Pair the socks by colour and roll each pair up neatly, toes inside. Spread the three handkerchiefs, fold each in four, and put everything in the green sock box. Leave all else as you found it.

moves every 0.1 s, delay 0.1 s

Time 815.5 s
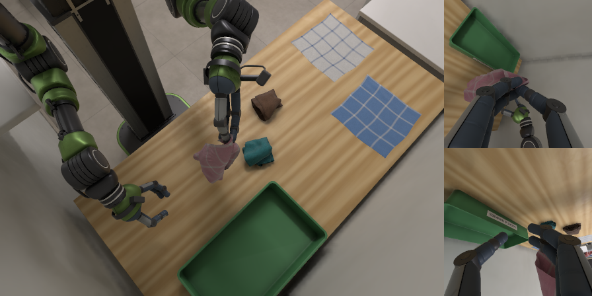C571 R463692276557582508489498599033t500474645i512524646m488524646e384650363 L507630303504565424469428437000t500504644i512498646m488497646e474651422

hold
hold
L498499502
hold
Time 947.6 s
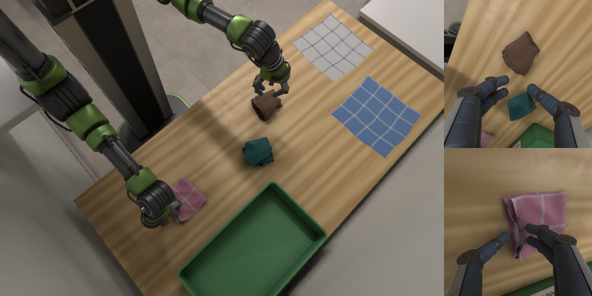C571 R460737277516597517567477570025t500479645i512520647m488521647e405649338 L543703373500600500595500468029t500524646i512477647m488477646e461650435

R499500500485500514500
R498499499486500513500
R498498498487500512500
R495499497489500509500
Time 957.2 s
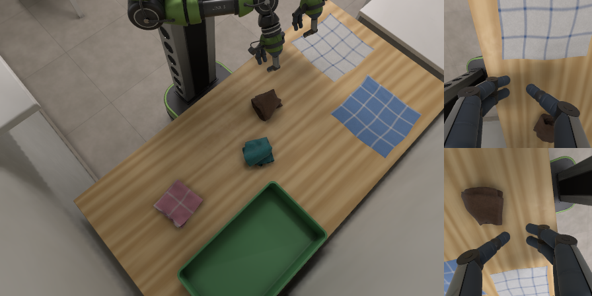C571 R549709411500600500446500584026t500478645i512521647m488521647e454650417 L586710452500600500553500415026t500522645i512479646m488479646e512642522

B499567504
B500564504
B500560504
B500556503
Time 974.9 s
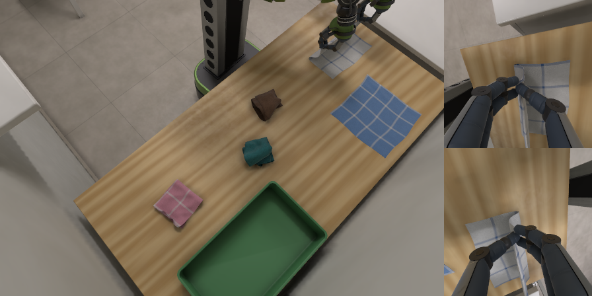C571 R605719435485596521443474578000t500494644i512502646m488503647e519663456 L647719470486596523547527416000t500505645i512493647m488494647e586664534

R513515485505500504500 L513515485506500503500
R513517486505500504500 L513517486505500503500
R512518486505501504500 L512518486505500503500
R512518486505501504500 L512518487505500503500
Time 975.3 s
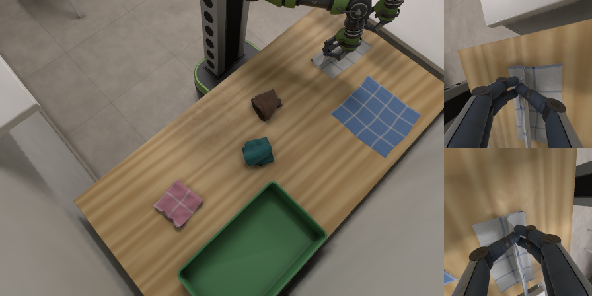C571 R611724429479594529445465575000t500494644i512502646m488503647e531660451 L652724464482593531546536419000t500505645i512493647m488494647e596661523

R512518486505500504500 L512518487506500503500
R512518487506500504500 L512518487506500503500
R511518488506500504500 L511518487506500503500
R509517489506500503500 L510517489506500503500
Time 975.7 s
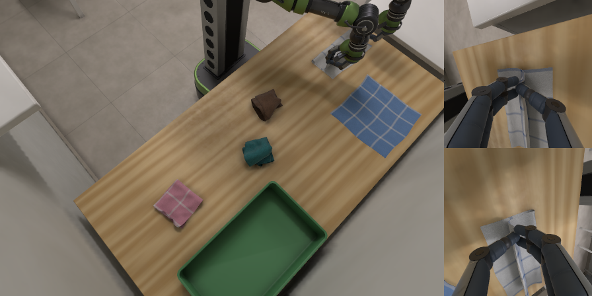C571 R614730425475591534447458573000t500494644i512502646m488503647e538657447 L656730460479590537544543421000t500505645i512493647m488494647e602659516

R507514490504500503500 L508514491505500503500
R505510493503500502500 L505510493504500502500
R503506496502500502500 L502506496
L500502499
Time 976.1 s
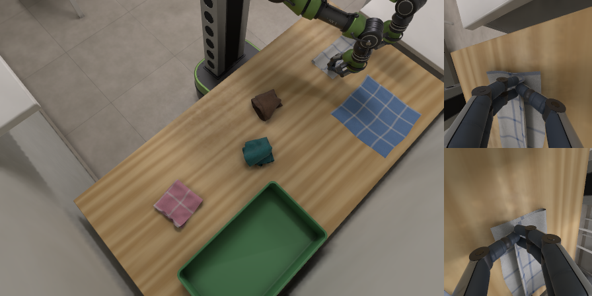C571 R617736421471587540449451570000t500494644i512502646m488503647e548652442 L659736456475587543542550424000t500505645i512493647m488494647e610653507

hold
L499499501
hold
hold
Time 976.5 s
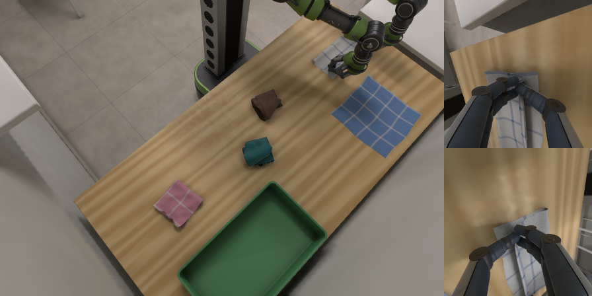C571 R618736421470587540449450570000t500494644i512502646m488503647e549652442 L659736456475587543542550425000t500505645i512493647m488494647e610653507

R500499498496500496500t500520488i500484491m500483490 L500499500496499497500t500480488i500519490m500518490
R502499496492500493500t500506495i500497496m500496496 L500499499491499494500t500493495i500506495m500505495
R502499496488500491500t500491500i500512500m500512499 L500499499487499492500t500510500i500492499m500491499
R502498497487500490500t500485502i500514501m500513500 L500498499486499492500t500516501i500487500m500486500
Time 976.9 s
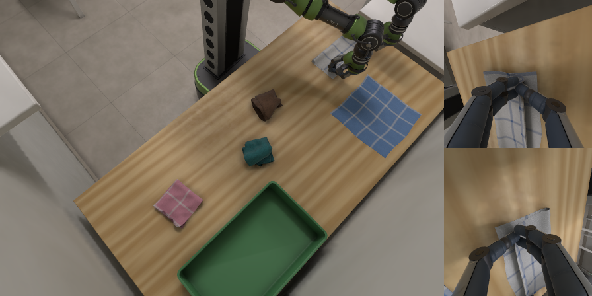C571 R619736420475590536447456572000t500494643i512503645m488504646e545654444 L660737455478590538545544422000t500505644i512493646m488493646e607656511

R501498498487500490500t500483503i500518502m500517501 L500498499486500492500t500518502i500485501m500485501
R501499498487500490500t500490501i500511501m500510501 L501499499486500492500t500510502i500492501m500491501
R501500498487500490500t500497500i500505500 L501500498486500491500t500503500m500497500
R501501498487500490500m500501500 L501500497486500491500
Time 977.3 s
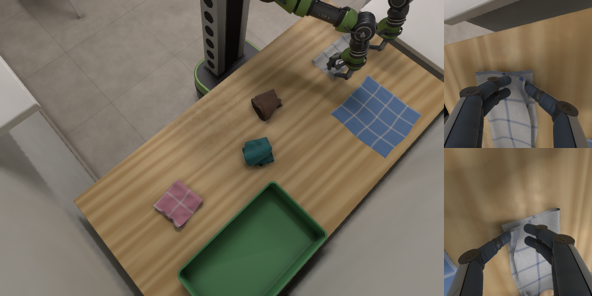C571 R619736419485597521443474578025t500478645i512520647m488520646e537658448 L660736454487597522548526416025t500522646i512480647m488479647e600660519

R501501498487500490500 L501501497486500491500t500499500
R501501498487500490500 L501501498486500492500
R500500499487500490500 L500501500486500492500
R500500500487500491500 L500500500487500492500
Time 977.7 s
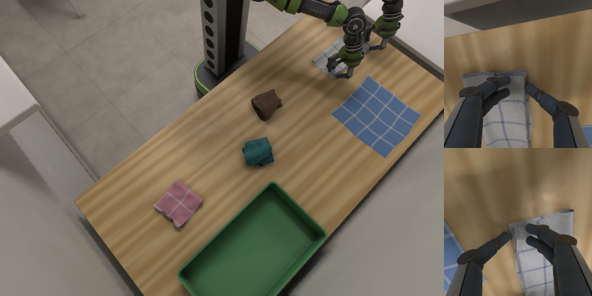C571 R620737418495600508441491580025t500478645i512520647m488520646e532660451 L661737453496600508550509414024t500521645i512480647m488480647e596662525

R502499498490500492500 L502499499489500493500
R504499496492500495500 L504499495492500495500
R506499493496500497500 L506499493
R506500492 L506500491498500499500
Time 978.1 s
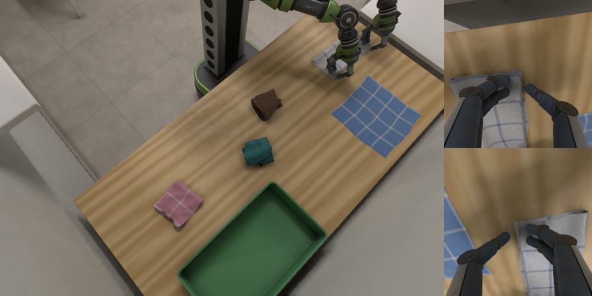C571 R621737417505600495441507580025t500478645i512520647m488520646e527661454 L662737452503600494550493414024t500521646i512480647m488480646e591663530

R507500491 L507499491
R507499491 L506499491
R506499491 L506499492
R506499492 L506499492
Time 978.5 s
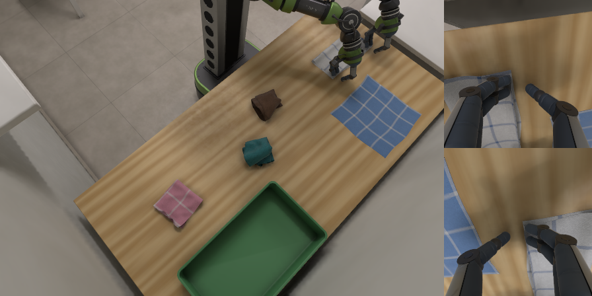C571 R624737414505600493441509580025t500479645i512520647m488520646e529661453 L665737449504600493550492414024t500521646i512480647m488480646e593662527

R506499492 L507499492
R507499492 L507499492
R506496492 L506497492
R506493492 L506492492
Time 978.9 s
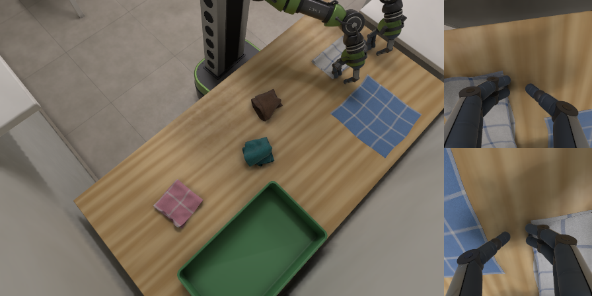C571 R627737410505600493441508580025t500479645i512520647m488520646e533659451 L667737446504600493550492414024t500521646i512480647m488480646e597661524

R505487493 L504487494
R504482495 L504482495
R502478497 L502478496
R501477498 L502476497
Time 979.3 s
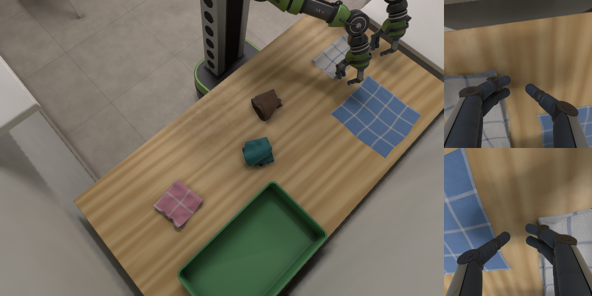C571 R628733408505600493441509580025t500479645i512520647m488520646e534659450 L669734444504600493550492414024t500521646i512480647m488480646e598661523

R500483499 L500482499
L500490500
hold
hold
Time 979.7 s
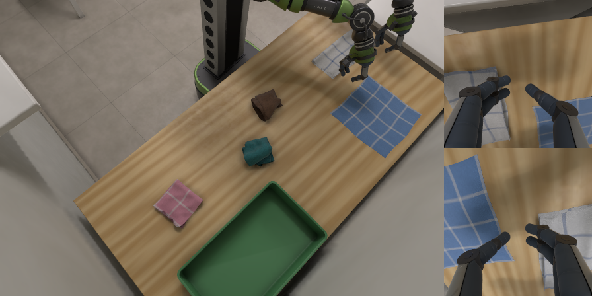C571 R629727407505600493441509580025t500479645i512520647m488520646e534659450 L670727443504600493550491414024t500521646i512480647m488480646e598661523

R497498498 L499499502500503500500t500502500i500498500m500498500
R494496496 L498498503500506500500
R489494493 L497497506500510500500i500499500
R486493491501501501500 L496497507501514500500
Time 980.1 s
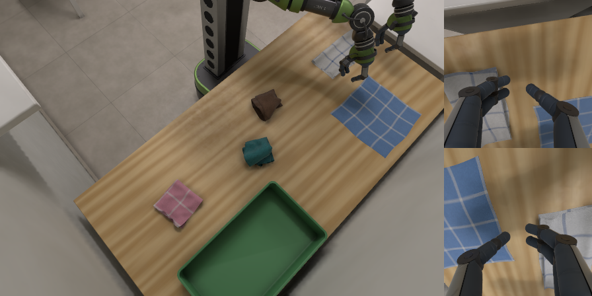C571 R628727407505600493441509580025t500479645i512520647m488520646e533659450 L670727443504600493548492413027t500522646i512478647m488478647e598661523

R483492489 L495497509501516500500
R481492489502501501500 L495497510501518500500
R479492488 L494498511501519500500
R478491487502500501500 L494498511501519500500
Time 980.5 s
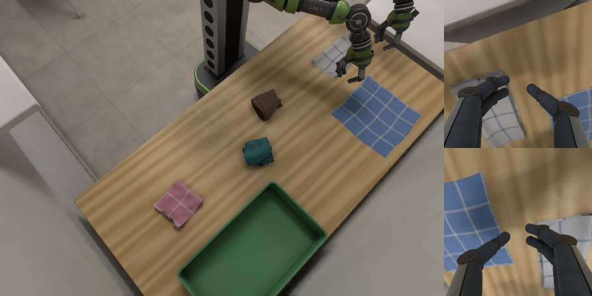C571 R623725404504600494442507581025t500479645i512520647m488520646e530660450 L669726446503600493532492405028t500523646i512478647m488478647e598661524

R477492487 L493498511501519500500
R476491487501500501500 L493498511501519500500
R475492487501500501500 L494498511501519500500
R474492486501501502500 L494498511501519500500
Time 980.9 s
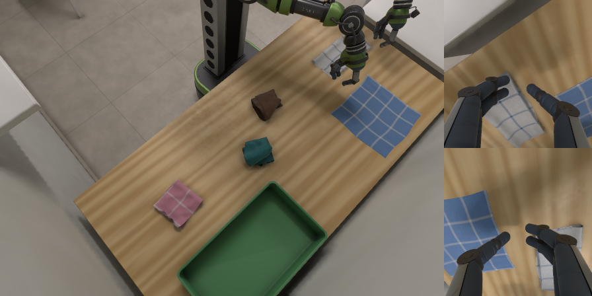C571 R616722399503600496442505581025t500479645i512520647m488520646e525662450 L667726450502600494510494401028t500523646i512478647m488478647e598662526

R474492486 L493499510501519500500
R473492486501500502500 L493499510501519501500
R473491486502500501500 L492499510502519501500
R472491486 L492499511502519500500
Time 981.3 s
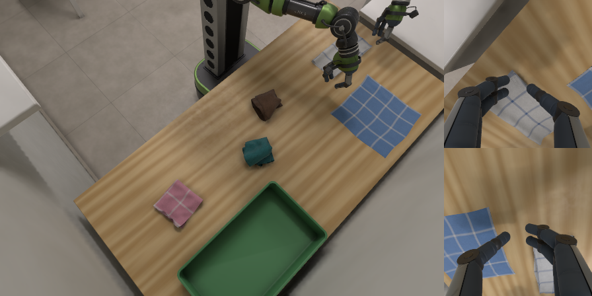C571 R606719394501600498442503581025t500479645i512520647m488520646e519663451 L664726454500600495484495401028t500523646i512478647m488478647e599661526

R471492486502501501500 L492499511501519500500
R470491486501501501500 L492500511501519500500
R468491485500502501500 L491500512501519500500
R465491484500503501500 L489502513501519500500
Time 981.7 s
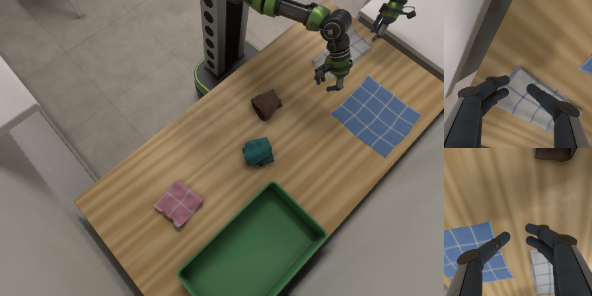C571 R598717390501600500442500582025t500479645i512520647m488520646e515663452 L662726457499600496465496406028t500523646i512478647m488478647e599661526

R463490484500503500500 L488504514501519500500
R461490484500503500500 L487506514501519500500
R462491484500503500500 L488508512501519499500
R463493485 L490510510501519499500
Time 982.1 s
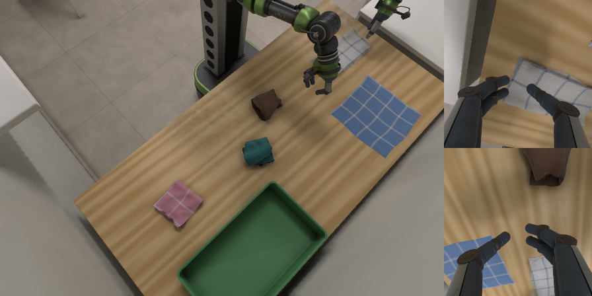C571 R585713384501600500445500584025t500479645i512520647m488520646e510664455 L659727461499600498445497417028t500523646i512478647m488478647e599662527

R468495488500503501500 L493512507501516499500
R473497491500503501500 L496515504501513500500
R481498494499503500500 L498519502
R487499496 L499521501
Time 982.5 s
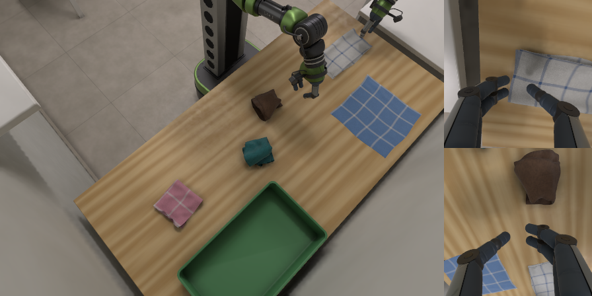C571 R574712380500600500448500585025t500479645i512520647m488520646e507664458 L656731464500600499429499429028t500523646i512478647m488478647e599661527

R492499499500501500500 L499515501
R496499500 L500507501
hold
hold
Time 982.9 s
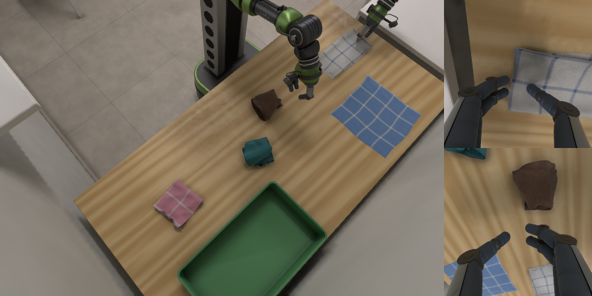C571 R571711379500600500449500586025t500479645i512520647m488520646e506664459 L656737464499600499427499431028t500523646i512478647m488478647e601661526

hold
L499501500500501500500
L498502500
L497504500500502499500
L497504501500502499500
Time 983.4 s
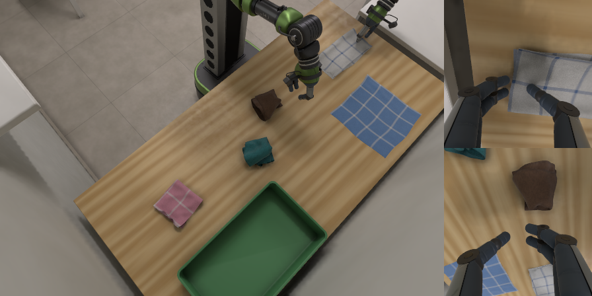C571 R571711378500600500449500586025t500479645i512520647m488520646e506664459 L656738464499600499427499432028t500523646i512478647m488478647e601661525

L498503501
hold
hold
hold
hold
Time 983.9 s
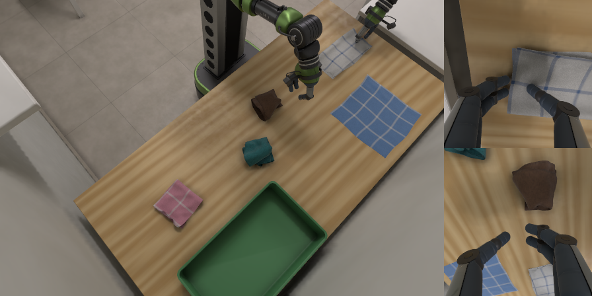C571 R571711378500600500449500586025t500479645i512520647m488520646e506664459 L655739464500600499426499433028t500523646i512478647m488478647e601661525

L499501501
L499502501501500501500
L499503501
L500503500
L499504501
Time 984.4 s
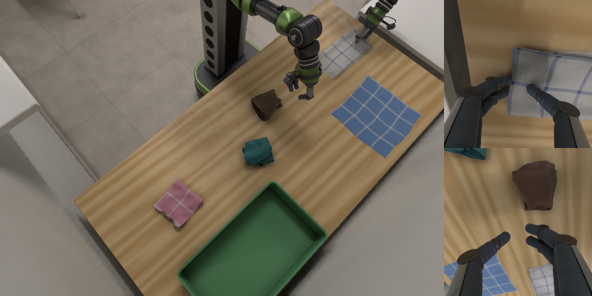C571 R571711378500600500449500586025t500479645i512520647m488520646e506664459 L655739464499600500426499433028t500523645i512478647m488478647e601661525

L499504501
L499504501
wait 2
L499504501500499499500t500496500i500505500m500505500
L498503500
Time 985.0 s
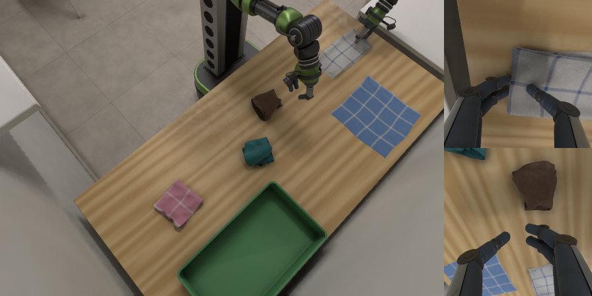C571 R571711379500600500449500586025t500479645i512520647m488520646e506664459 L655739464499600500426499433027t500522645i512478647m488478647e602661525

L497503499i500505500m500505500
L496503499501500499500t500496501i500505500m500505500
L496503499i500505500m500505500
L496503499501500499500t500497501i500505500m500505500
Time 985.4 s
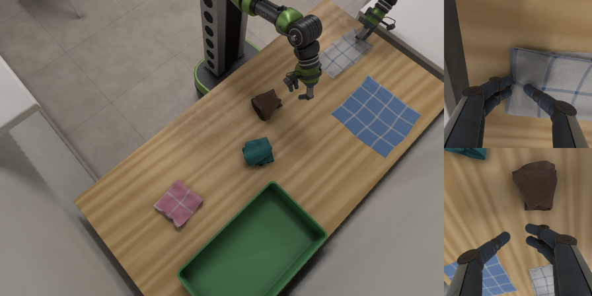C571 R571711378500600500449500586025t500479645i512520647m488520646e506664459 L655739463500600500426500433015t500516645i512485647m488485647e601661525

L497503500t500496500i500505500m500505500
L497503500501500499500t500496501i500505500m500505500
L497503500502500498500t500496501i500505500m500505500
L497503499t500501501i500506500m500505500
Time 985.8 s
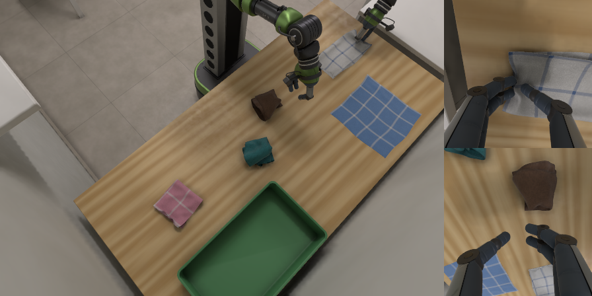C571 R571711378500600500449500586025t500479645i512520647m488520646e506664459 L654739462501600500426501433005t500512645i512490647m488489647e600661525

L497504499502500498500i500506500m500506500
L497503499t500503500i500506499m500506499
L496503500501500499500i500506499m500507499
L497503500i500506500m500507500
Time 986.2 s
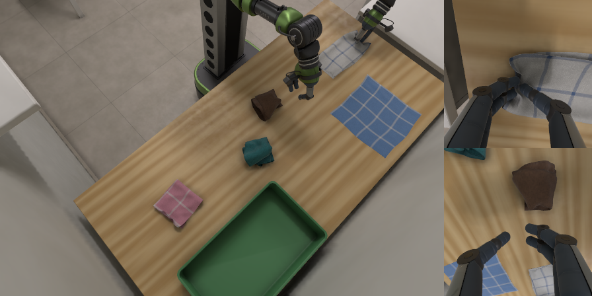C571 R571711379500600500449500586025t500479645i512520647m488520646e506664459 L653739462503600502426503433000t500512644i512496647m488494647e599661525

Lm500506500
Lt500492497i500506496m500507496
Lt500482492i500513492m500514492
Lt500475487i500518489m500519489
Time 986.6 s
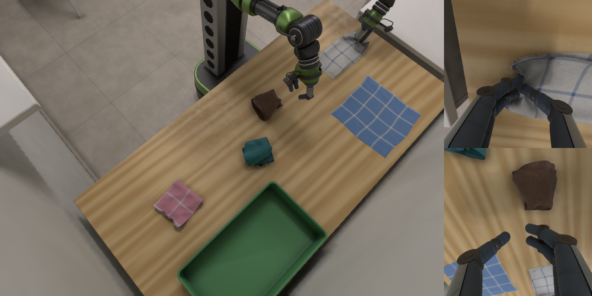C571 R571711379500600500449500586025t500479645i512520647m488520646e506664459 L653739462503600502426504433000t500512644i512499646m488497647e599661525

hold
Lm500518490
Li500516491
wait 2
L499499501501500499500
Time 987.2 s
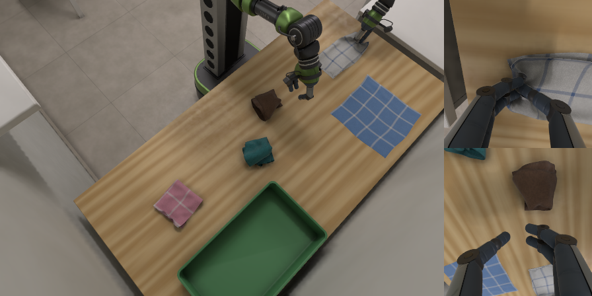C571 R571711378500600500449500586025t500479645i512520647m488520646e506664459 L653739462503600502426504433000t500510644i512500645m488498646e599661525

L499497501
L499492501502500499500t500479489
L499488500502500499500
L498485500502500498500
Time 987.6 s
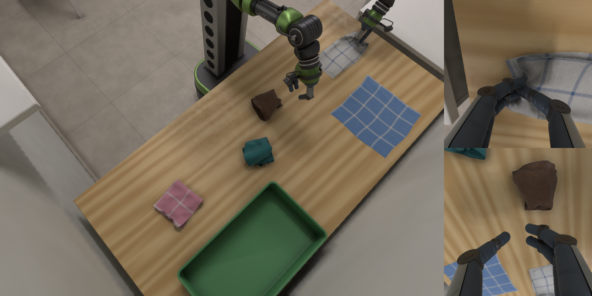C571 R571711378500600500449500586025t500479645i512520647m488520646e506664459 L653737462504600504426506433000t500509643i512503644m488498646e599661525

L497484499502500498500
L496485498502500498500
L496485497502500498500
L494485496502500497500
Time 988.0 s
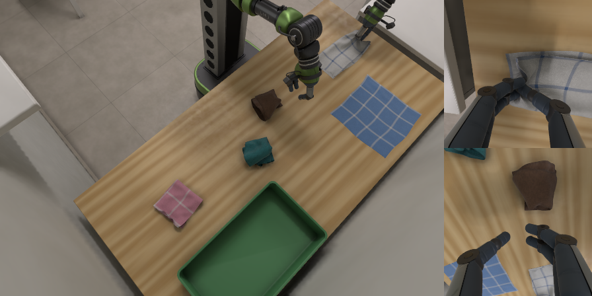C571 R571711378500600500449500586025t500479645i512520647m488520646e506664459 L652732461506600506426509433000t500509643i512503644m488498646e597662526

L493485495502500497500
L492486494502500498500
L492488494502500498500
L492491494
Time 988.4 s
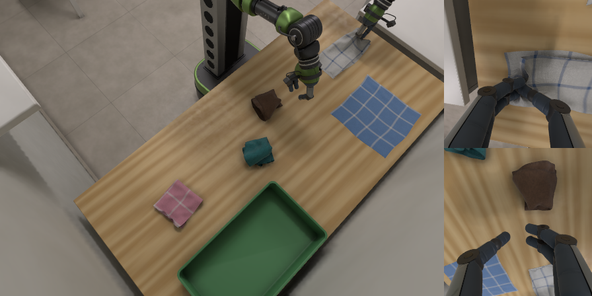C571 R571711378500600500449500586025t500479645i512520647m488520646e506664459 L650728459509599509427512433000t500509643i512503644m488498646e596662526

L494493496501500499500
L496496498
hold
L499499500
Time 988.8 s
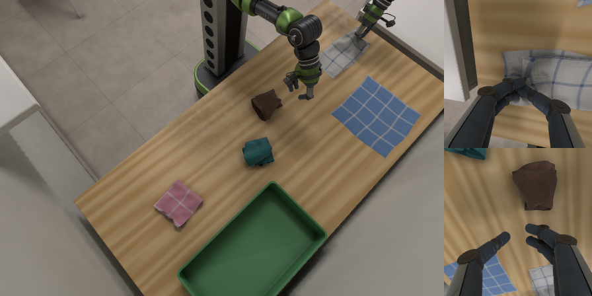C571 R571711378500600500449500586025t500479645i512520647m488520646e506664459 L648726458510599510427514433000t500509643i512503644m488498646e595662526

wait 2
L501501502
L504503503
L507507506499500501500
L509511507498500501500
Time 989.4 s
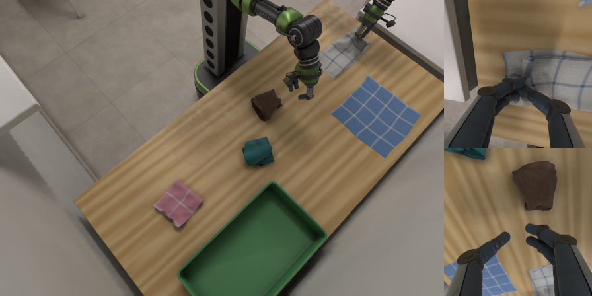C571 R571711378500600500449500586025t500479645i512520647m488520646e506664459 L649727458510599510427514433000t500509643i512503644m488498646e595662526

L509513508498500501500
L508514507498500501500
L508514506498500501500
L507515506498500501500
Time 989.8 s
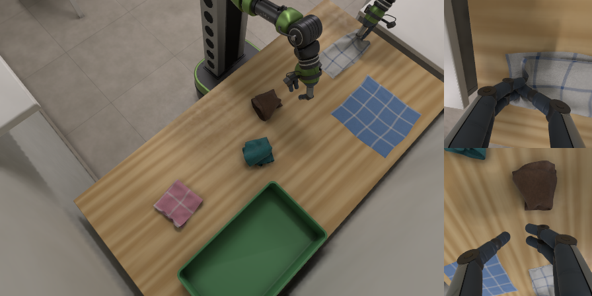C571 R571711378500600500449500586025t500479645i512520647m488520646e506664459 L652731460508599508427511433000t500509643i512503644m488498646e596662525

L505513505499500501500
L503510504
hold
hold
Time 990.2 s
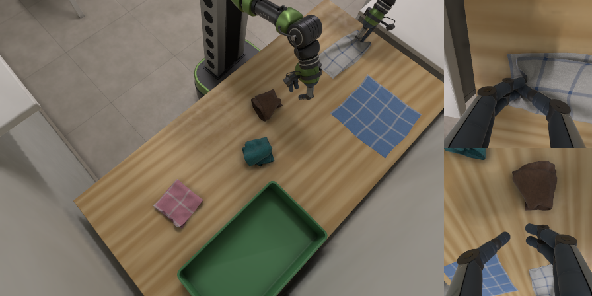C571 R571711378500600500449500586025t500479645i512520647m488520646e506664459 L654736462507600506426510433000t500509643i512503644m488498646e598661525

L500500501
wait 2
L499501501499500501500t500483491i500510494m500514492
L499502501t500497497i500494499m500498497
L499503501t500515501i500479502m500482500
Lt500521503i500474503m500475501
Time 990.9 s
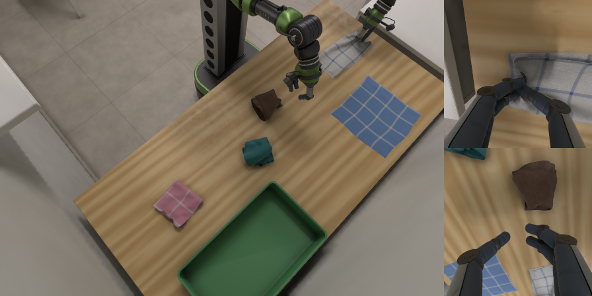C571 R571711378500600500449500586025t500479645i512520647m488520646e506664459 L654736462506600506426509433000t500508643i512501644m488497646e598661525

L500501502t500522503i500477502m500476501
L501500502t500511501i500484501m500486501
L502500503i500492500m500495500
L502500503
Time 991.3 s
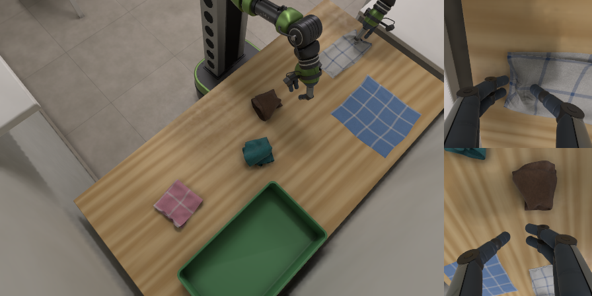C571 R571711378500600500449500586025t500479645i512520647m488520646e506664459 L654737462506600506426508433041t500530645i512474647m488471646e599661525

L504500504
L505500506
L506500507
L507500509
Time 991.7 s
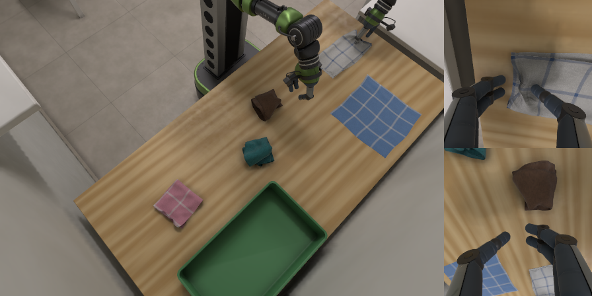C571 R571711378500600500449500586025t500479645i512520647m488520646e506664459 L656737464506600506426508433042t500531645i512471647m488471646e599661525

L509500510
L510499511
L511499511
L511499511
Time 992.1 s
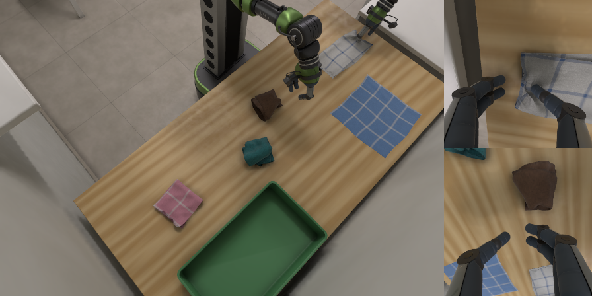C571 R571711378500600500449500586025t500479645i512520647m488520646e506664459 L659737467506600506426508433042t500531645i512471647m488471646e601661525

L510499510
L509499509
L508499509
L508499509
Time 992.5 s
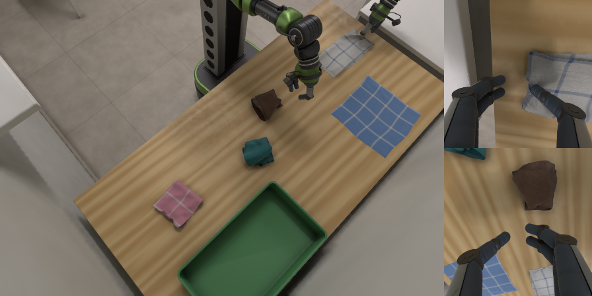C571 R571711378500600500449500586025t500479645i512520647m488520646e506664459 L662737470506600506426508433042t500531645i512471647m488471646e602661525

L507498508
L507496508
L506493507
L505489506
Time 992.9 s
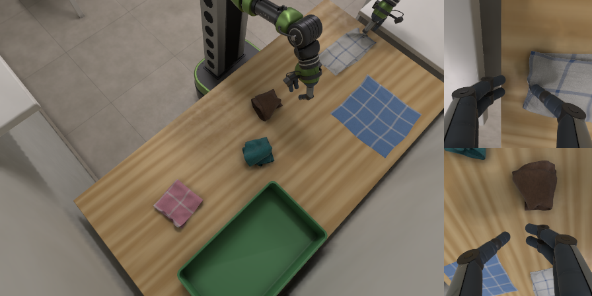C571 R571711378500600500449500586025t500479645i512520647m488520646e506664459 L665737472506600506426508433042t500531645i512471647m488471646e603660526

L503487503
L500486502
L499490501
hold
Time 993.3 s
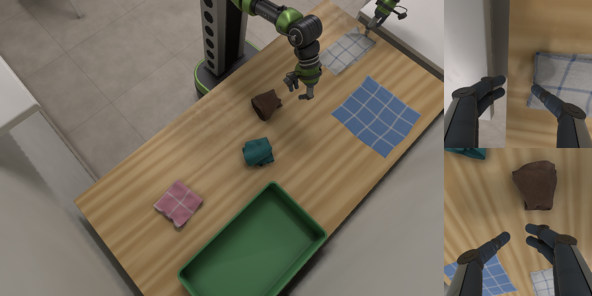C571 R571711378500600500449500586025t500479645i512520647m488520646e506664459 L666733473506600506426508433042t500531645i512471647m488471646e603661526

hold
hold
L496499498
L492499494499500501500
L487500491
